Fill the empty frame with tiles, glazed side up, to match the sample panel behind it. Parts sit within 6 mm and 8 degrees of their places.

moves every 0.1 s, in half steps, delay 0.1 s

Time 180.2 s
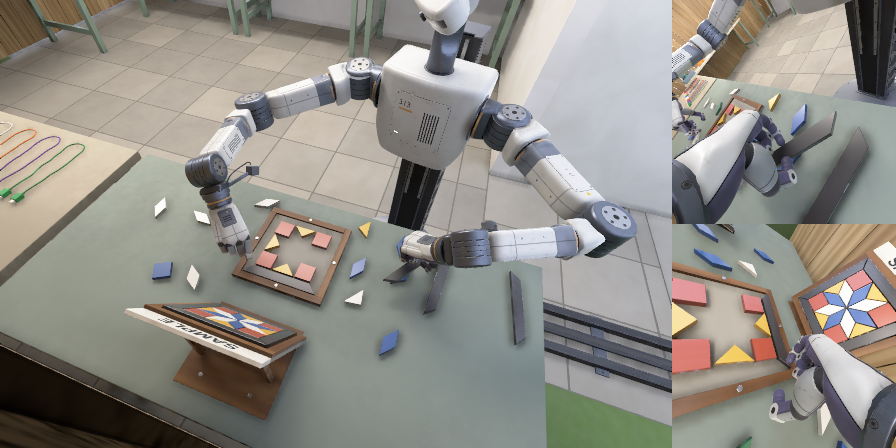C551 R442683378500600501544501410026t516518608i517574608m506544573r490540566l479539559e441646477 L552680371500600500557500418010t518471607i518437609m506455563r490458556l478458551e645639366

R447502470499566501500i500499500r501500500 L379500561500548500500e345500478
R447502470499566501500t500503499i500496499m500500499r500500498l500500499 L378498559500548500500e343500493
R447502470499566501500t501500500i500499500m501500500r500500499l500501500 L381498560500548503500e340498507
R447500470499566501500t500501500i500501500m500500501r500500501l500501500 L381500560500550503500e339498524
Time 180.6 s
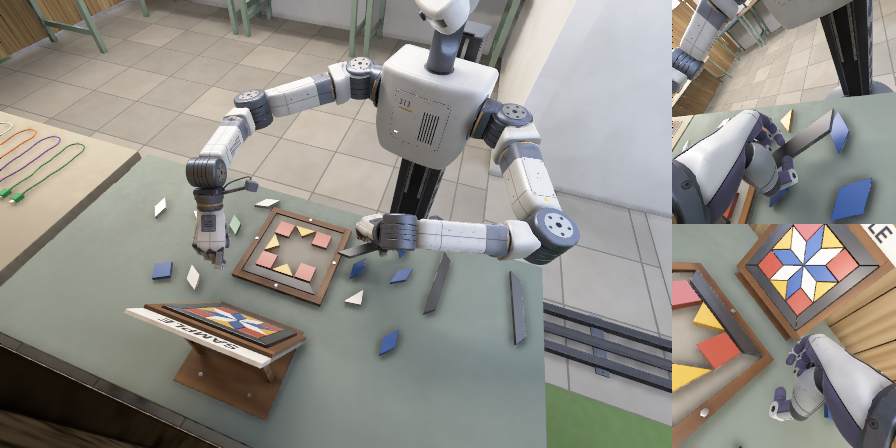C551 R431683372500600501498501400022t516520606i517572607m506544574r490540565l479539559e441644477 L527680383501600500526500403010t519471607i518437609m506455563r490458556l478458551e614640361

R449502471499564501500m500500501r500500501l500500501 L381500560499548501500e336494541
R447504470499566501500i500501500 L379502561500548500500e332490561
R449510471499564501500 L381506560500548500500e342486579
R453516473500558503500 L392514554499544501500e358474589
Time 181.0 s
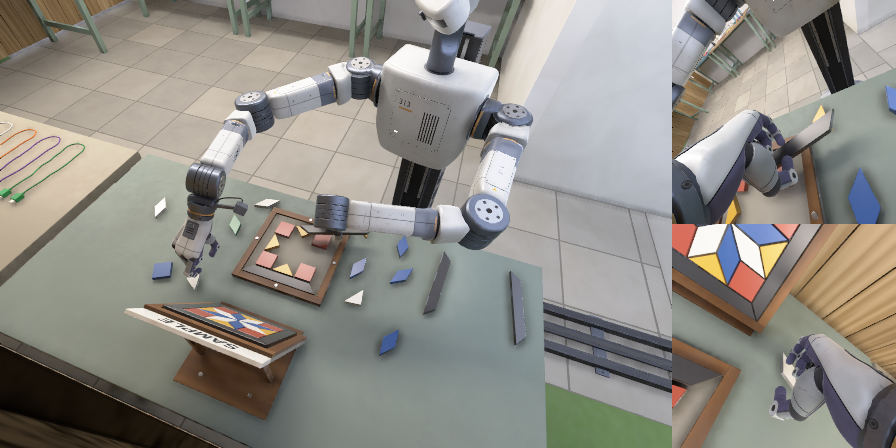C551 R420684366501600500454500411023t516521606i517573607m506544575r490540566l479539560e443642471 L502681395501600501491501400010t519471607i518437609m506455563r490458556l478458551e580639369

R461522479501550501500 L411518545499536501500e381480592
R474520484501536501500 L437516532499526501500e412492579
R485516490500522503500 L463514519499516501500e444498555
R493512496500512503500 L483510508
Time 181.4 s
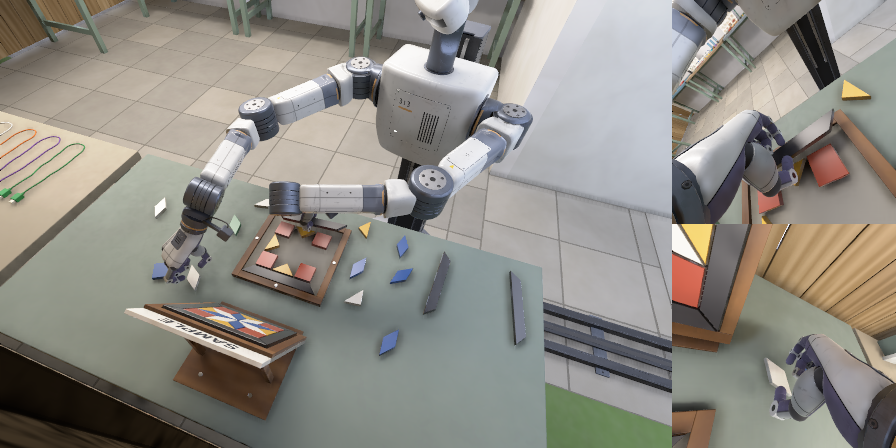C551 R413688362500600500429500430023t516521606i517573607m506544575r490540566l479539560e448641461 L486684404501600501468501405010t519471607i518437609m506455563r490458556l478458551e555636387

hold
hold
R500500500 L500500500
hold
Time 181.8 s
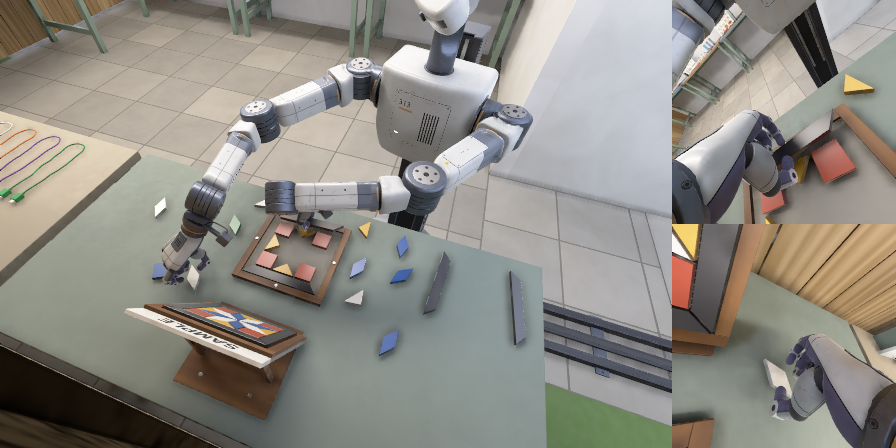C551 R413689362499600500426499432023t516521606i517573607m506544575r490540566l479539560e449642460 L484685404500600500467500406010t519471607i518437609m506455563r490458556l478458551e552636390

L500500500500502500500
hold
L500498500500500500500t498495497i501508496
hold
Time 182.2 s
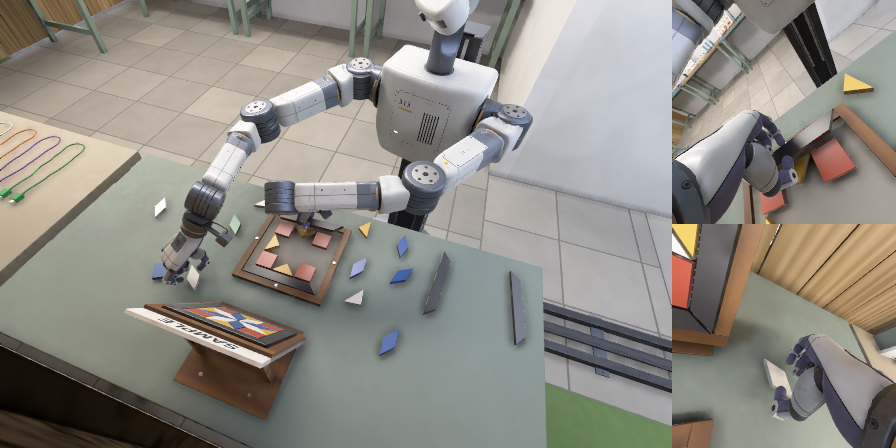C551 R412689362499600500426499432023t516521606i517573607m506544575r490540566l479539560e449642460 L484685404500600500466500406010t519471607i518437609m506455563r490458556l478458551e552636391

R500504500 L500500500500502500500
R499512499501500499500 L500504500500508500500
R499518499 L499506501500510500500
R500516500 L499506501500508500500
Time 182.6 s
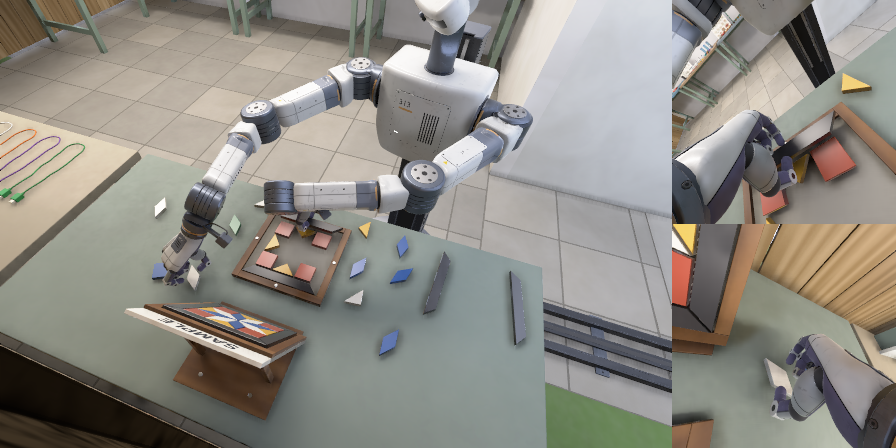C551 R412691361500600500426500432023t516521606i517573607m506544575r490540566l479539560e449642459 L484686404500600500463500407010t518471607i518437609m506455563r490458556l478458551e551636391

R500512500 L499510501
R500506500 L500518500
R501504499 L500520500
L500514500
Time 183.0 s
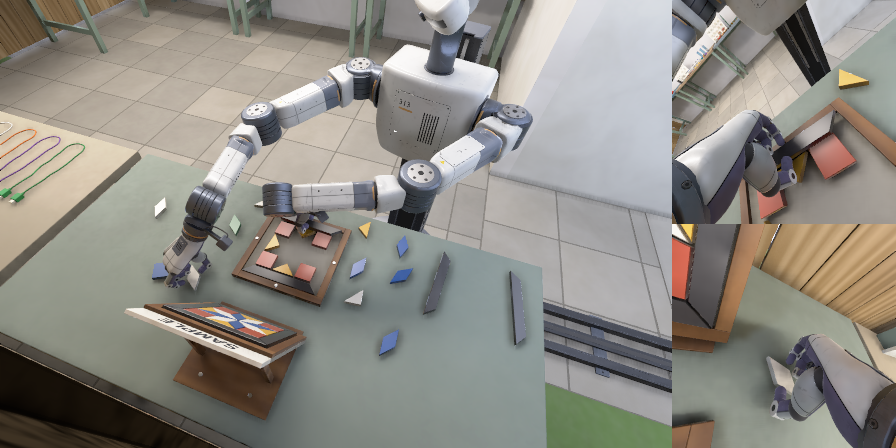C551 R412693361500600500426500432023t516521606i517573607m506544575r490540566l479539560e450644459 L484688405500600500461500408010t518471607i518437609m506455563r490458556l478458551e550637393

L500510500
hold
hold
hold
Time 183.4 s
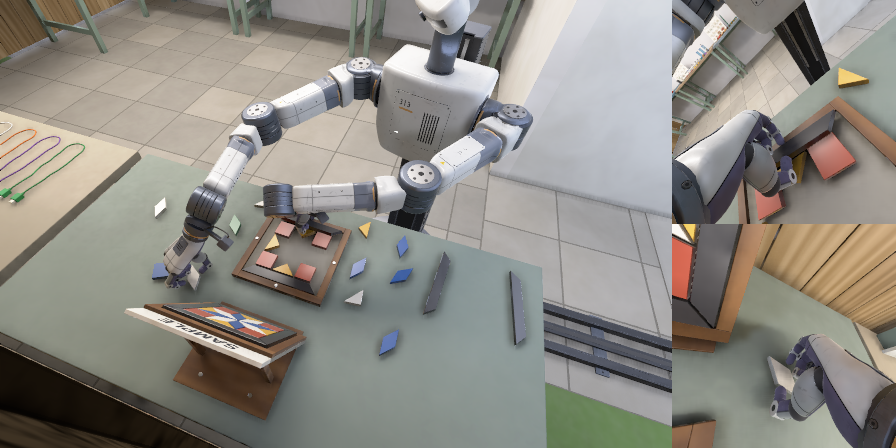C551 R413693361500600500426500432023t516521606i517573607m506544575r490540566l479539560e450644459 L484689405500600500461500408010t517471606i517436609m506455563r490458556l478458551e550638393

L499500499
L499492499
L499488499500496500500
L500488500500492500500
L501492499
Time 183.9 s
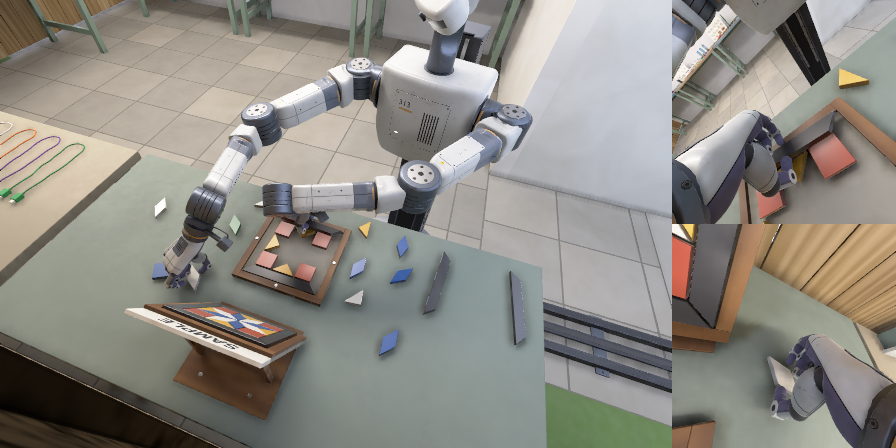C551 R412693361500600500426500432023t516521606i517573607m506544575r490540566l479539560e450644459 L484688405500600500462500408010t517471607i518436609m506455563r490458556l478458551e550637393

hold
L500498500
hold
hold
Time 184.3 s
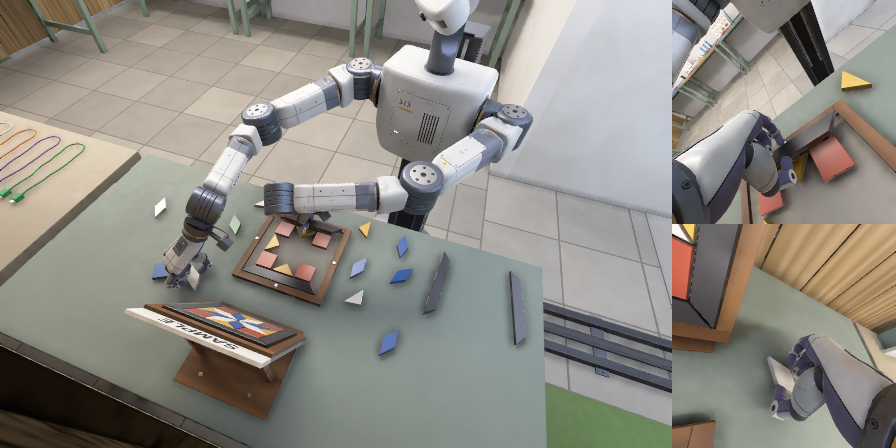C551 R412693361500600500426500432023t516521606i517573607m506544575r490540566l479539560e450644459 L484687404500600500464500407010t517471607i518436609m506455563r490458556l478458551e551637392

L500498500509500495500
L500500500513500491500
L499500501512500492500
L499502501507500496500
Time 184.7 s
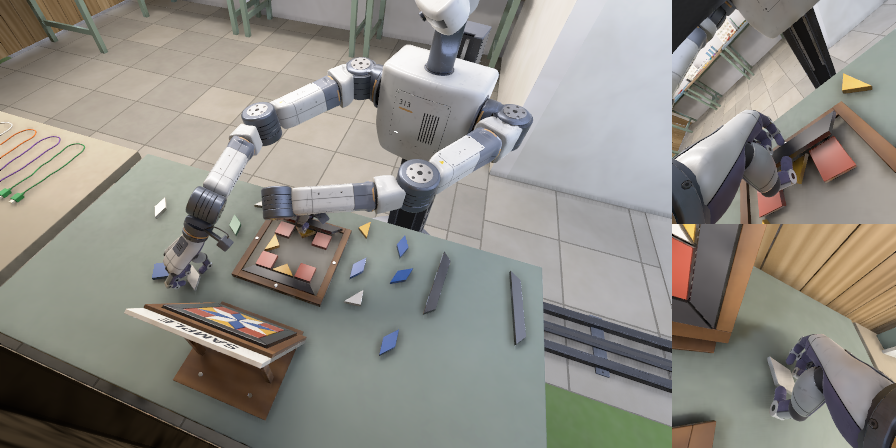C551 R413693361500600500426500432023t516521606i517573607m506544575r490540566l479539560e450644459 L484687404503600505464506407010t517471607i518436609m506455563r490458556l478458551e548638395

L500508500
L501514499
L501514499
L500508500
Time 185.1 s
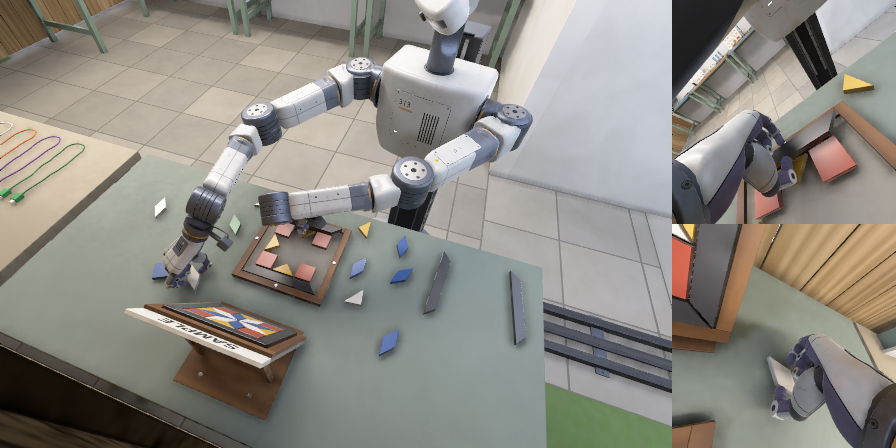C551 R412693361500600500426500432023t516521606i517573607m506544575r490540566l479539560e450644459 L484688405505600508464509407010t517471607i518436609m506455563r490458556l478458551e547639398

hold
hold
hold
Rt501505500i500495500 L500500500t500498499i501505498
Lt499500500i500501500
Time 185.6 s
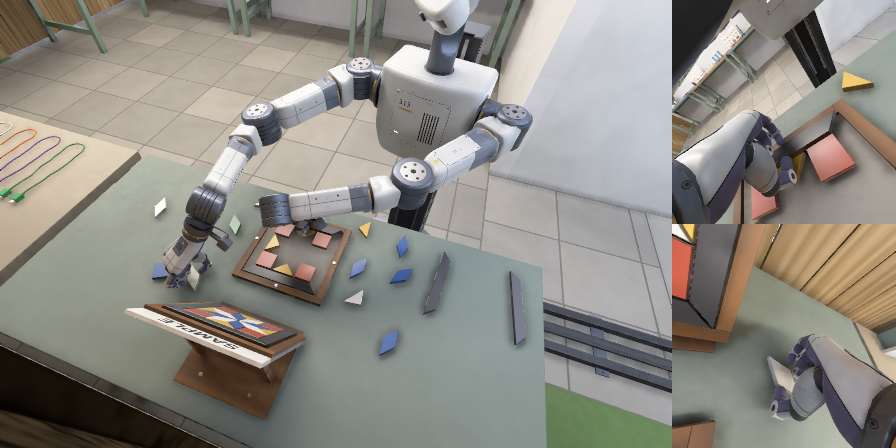C551 R412693361500600500426500432022t516521606i517573607m506544575r490540566l479539560e450644459 L484690405505600508465509407010t517471607i518436609m506455563r490458556l478458551e547640398

Ri501495500 Lt500502500i500498500
Ri500495500 Lt499505500i499495500
Rt500501500i500495500 Li499492499m500501503r500501502l500501502
Ri500500501 Li500495499m500501507r500501504l500501503
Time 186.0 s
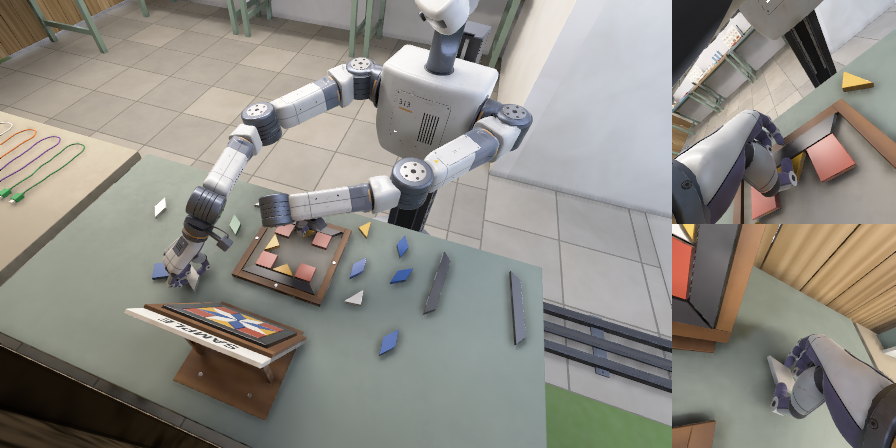C551 R412693361500600500426500432015t517525606i517567608m506544575r490540566l479539560e450644459 L484690405505600508465509407015t517474607i517433609m506455563r490458556l478458551e547640398

Rt500500499i500499499m500500499l500500499 Li500498499m500502507r500503505l501502506
Rt500503498i501497498m500500497r500500497l500500497 Lm500500506r500501506l500501504
Rt500504498i501494497l501500497 Lm500500505
Rm500500497r500500497 Lr500499503l500500502
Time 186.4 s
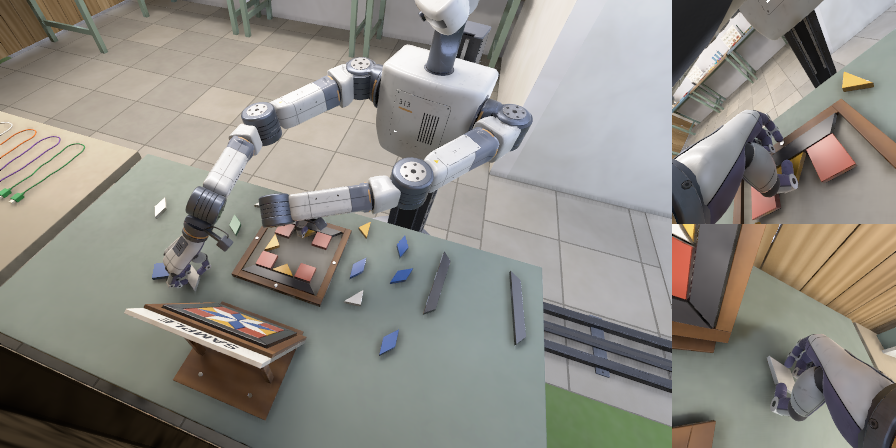C551 R412693361500600500426500432015t517526606i517567607m506544573r490540564l478539558e450644459 L484690405505600508465509407018t516476607i517430608m506457571r490460562l478460556e547640398

R500490500t500506498i501493498m500500497r500500497l501501497 L503492497500498500500r500500502
R500472500m500500497 L509476492500492500500r500500502
R506456503m500500497r500500497 L520468484499484501500l501500502
R517452509500496500500m500500497r500500497l500500498 L532470476499474501500e566486422
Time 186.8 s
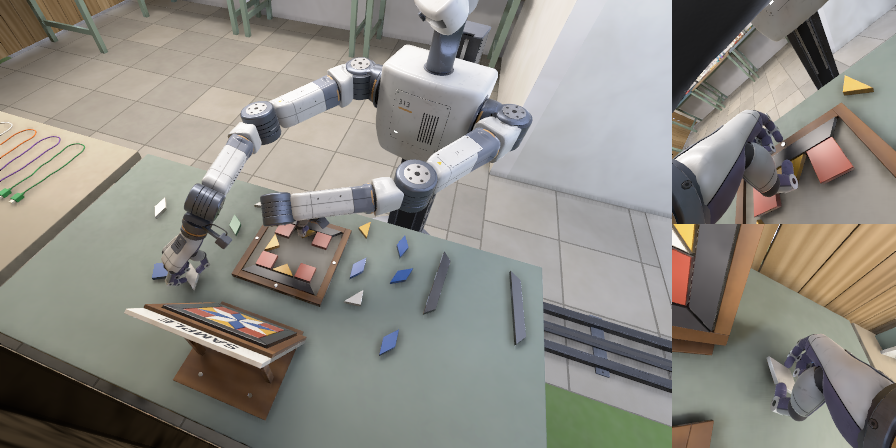C551 R412690361500600500426500432014t517526607i517567608m506544569r490540561l479540555e450643459 L485687404505600508468509406018t516476607i517430608m506457574r490460565l478461558e548639395

R536460518500492500500 L544478468497464500500
R558472530500486500500m500500497r500501497l500500498 L555484459497454500500
R579484541501480499500 L560488455497450503500
R597494551501474499500e469498567 L561490454497450503500
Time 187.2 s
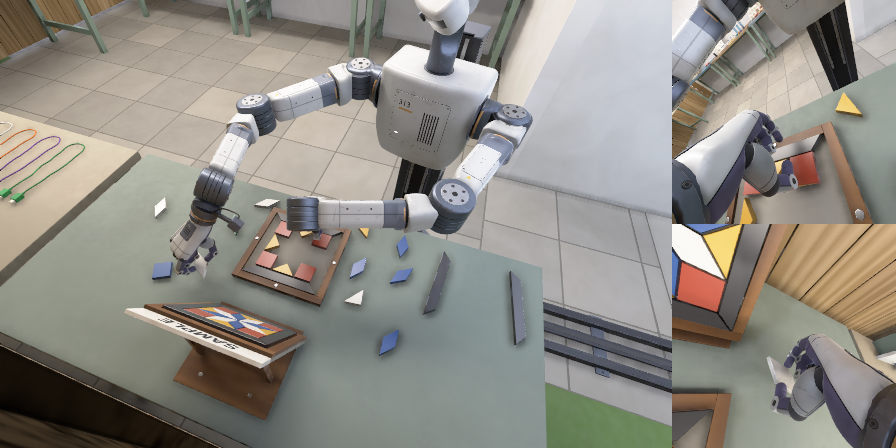C551 R421682366499600500432500427014t517526607i517567608m506544565r490540558l479540553e446640465 L495683397502600506495506400018t516476607i517430608m506457574r490460566l479461559e565637378

R608498555500472497500m500501498r500501499l500501499 L561490457497450500500
R611500558500472497500 L561490457497450500500
R611502558501472499500 L560490455496450498500e606490464
R611506558501472499500r499501499l500501499 L558490454496450498500e603486472
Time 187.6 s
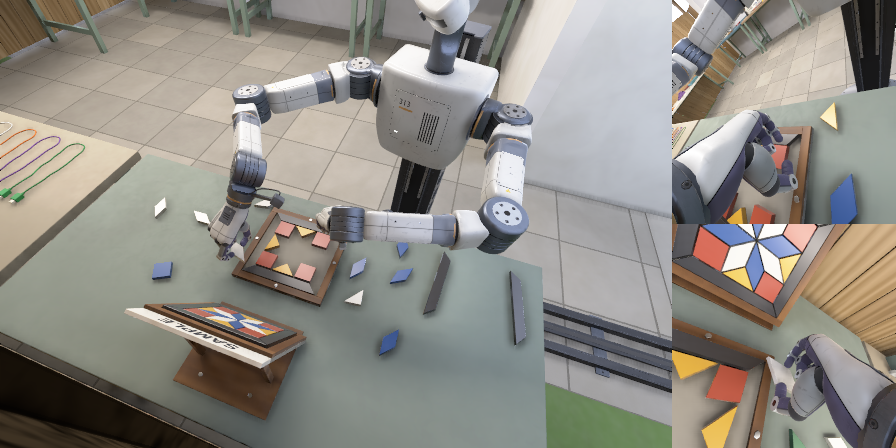C551 R443682377500600500447500415015t517526607i517567608m506545563r490542557l478541552e440641478 L507680387500600503530503405018t516476607i517430608m506457574r490460566l479461559e588638365

R606512555500472497500 L557492455496452498500e596482479
R592520548501476499500 L549494462497460500500
R570520536501482499500 L536492472497470500500
R546518523501488499500 L522496482499480499500
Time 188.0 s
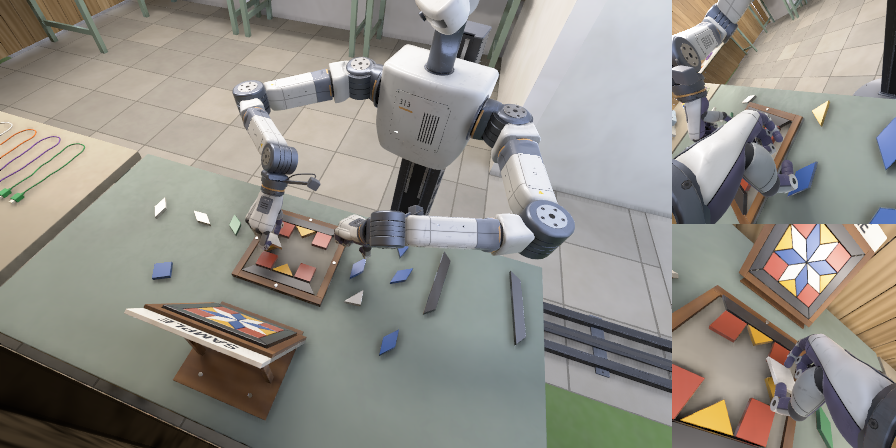C551 R463684388499600500463500407015t517526607i517567608m506545563r490542556l478542551e438643486 L518679379500600500558500419018t516476607i517430608m506457574r490460566l479461559e608635361

R525512512 L510498490
L504500496500496500500
L501500499
hold
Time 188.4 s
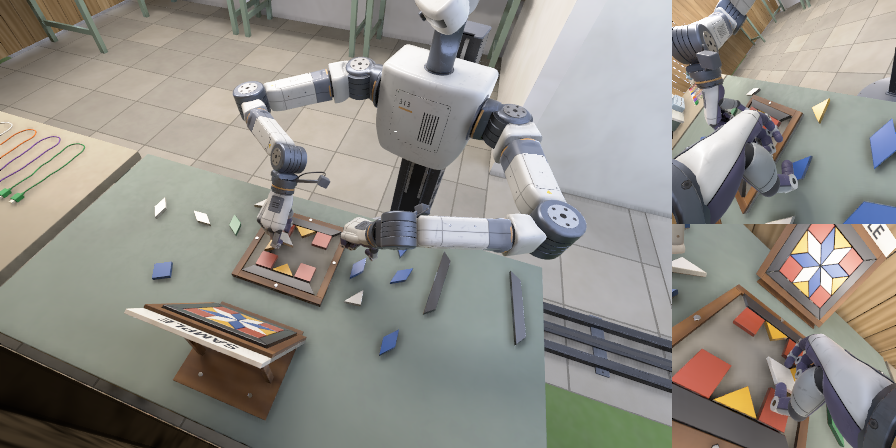C551 R468686390500600500466500406015t517526607i517567608m506545563r490542556l478542551e438644487 L520678377500600500564500423018t516476607i517430608m506457574r490460566l479461559e613634360

R500500500
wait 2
R501502501497502494500
R503502500496504490500
R503502500497504491500
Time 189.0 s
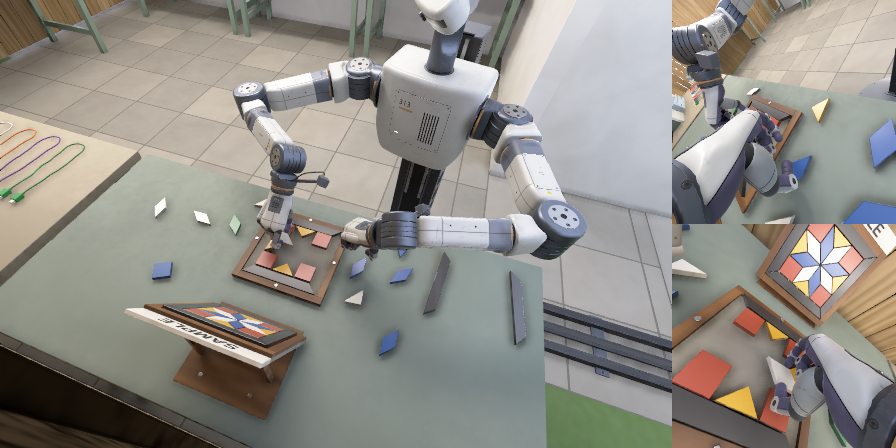C551 R468687390503600499465500406015t517526607i517567608m506545563r490542556l478542551e438644488 L520678377500600500564500423018t516476607i517430608m506457574r490460566l479461559e614634360

R503504500497502494500
R501512501
R500518500
R500518500
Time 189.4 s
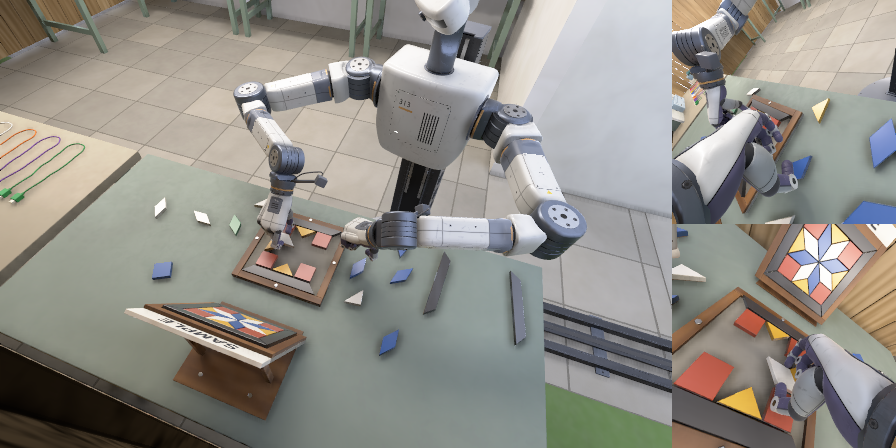C551 R469688390506600498464500407015t517526607i517567608m506545563r490542556l478542551e438645489 L520678377500600500564500423018t516476607i517430608m506457574r490460566l479461559e614634360

R500512500
hold
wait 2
Rt500503499i500496498
Rt499500500i500499500
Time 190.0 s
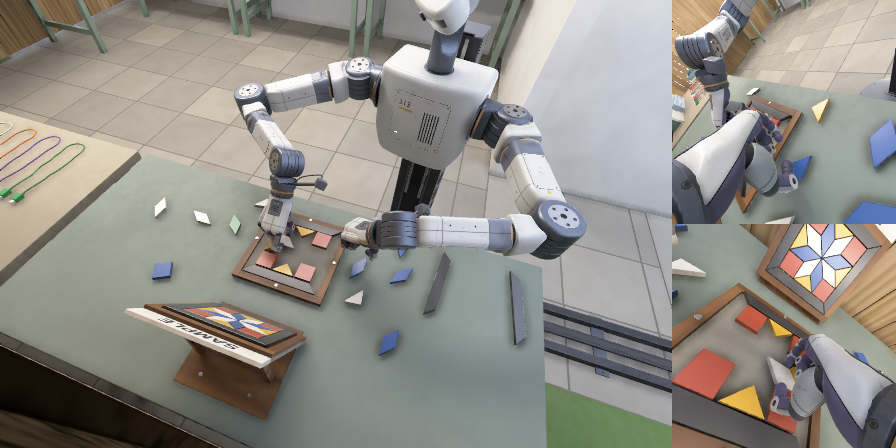C551 R469690390506600498464500407015t517526607i517567608m506545563r490542556l478542551e438647490 L520678377500600500564500423018t516476607i517430608m506457574r490460566l479461559e614634360

Rt500498500i500502500
Rt500495501i500505500
Rt500494500i500507499m500499503r500499502l500499501
Rt500496500m500500506r501497503l500500503
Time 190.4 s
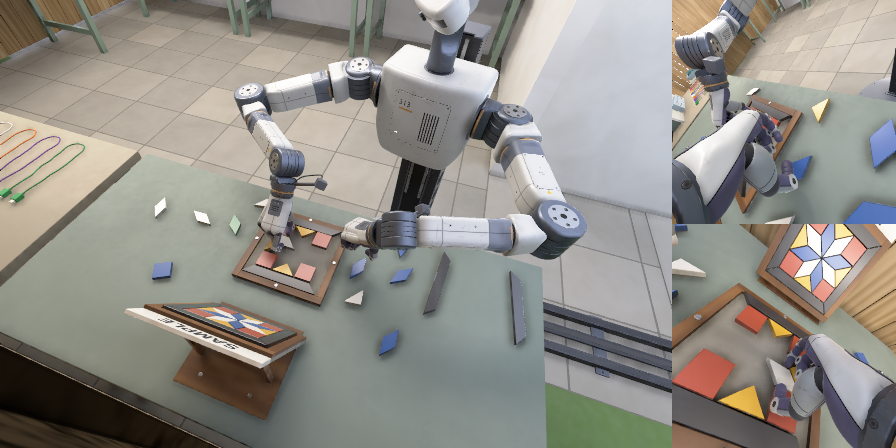C551 R469690390506600498464500407018t517524607i517569608m506545563r490542556l478542551e438647490 L520678377500600500564500423018t516476607i517430608m506457574r490460566l479461559e614634360

Ri499502500m500500506r500499506l500499503
Rm500500506r500499504l501498506
R500490500500500503500m500499505r500500503e497486500
R500472500m500499504r500500502l500500503e497480497
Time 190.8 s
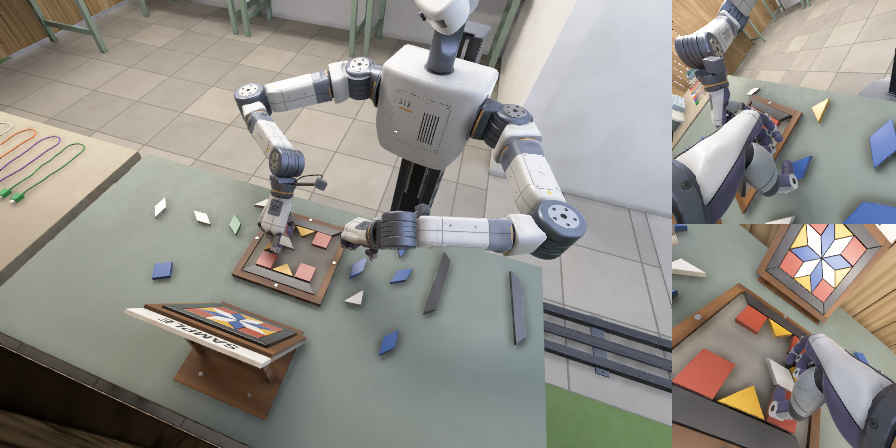C551 R469690390506600498464500407024t517520607i516574608m506544570r490540561l478540555e438647490 L520678377500600500564500423018t516476607i517430608m506457574r490460566l479461559e614634360

R501460499501500504500t500501500r500500502l500500502
R501464499504500507500r500500502
R501474499504500507500r500500502
R501486499503500506500r500500502
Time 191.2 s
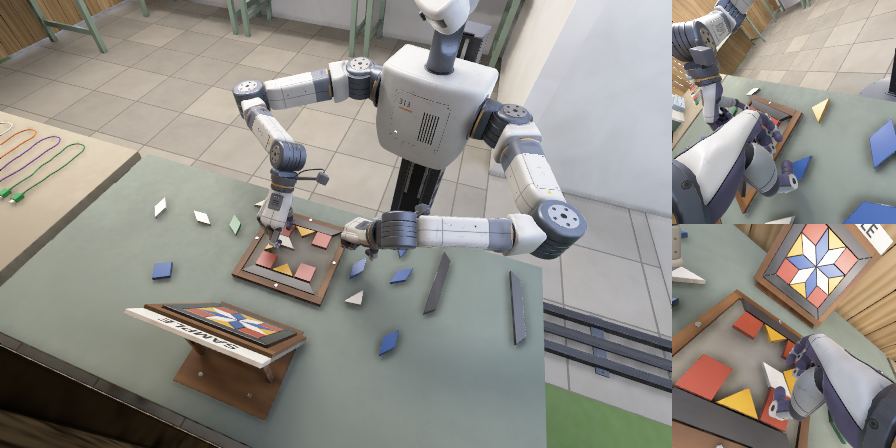C551 R469684390503600499464500407023t517520607i516573608m506543574r490540564l478540559e438643488 L520678377500600500564500423018t516476607i517430608m506457574r490460566l479461559e614634360

R500494500l501500501
R500498500
hold
R500500500
